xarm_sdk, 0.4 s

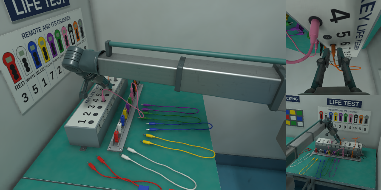R 318 861 130, 62 -18 -77, 25 97 -2, 20. Base. Camera -385 571 538, 83 15 -53, 16 -99 -4
arm.set_servo_cartesian([318.3, 861.0, 129.9, -178.6, 39.9, 166.2])
arm.set_gripper_position(174)
base.move(0.0, 0.0, 0.0)

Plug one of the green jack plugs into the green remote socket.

arm.set_servo_cartesian([307.6, 811.7, 202.3, -179.1, 23.7, 153.1])
base.move(-0.2, 0.0, 0.0)
